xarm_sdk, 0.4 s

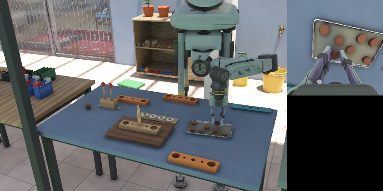R 594 91 50, 0 0 -100, 7 -100 0, 24. Base. Camera 1984 62 826, -88 -22 -42, -21 98 -6
arm.set_servo_cartesian([594.4, 90.5, 50.3, -179.9, -0.1, 4.2])
arm.set_gripper_position(171)
base.move(0.0, 0.0, 0.0)

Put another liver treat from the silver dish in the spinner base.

arm.set_servo_cartesian([605.6, 19.4, 111.5, -180.2, 0.2, 3.7])
arm.set_gripper_position(156)
base.move(-0.1, -0.1, 0.0)
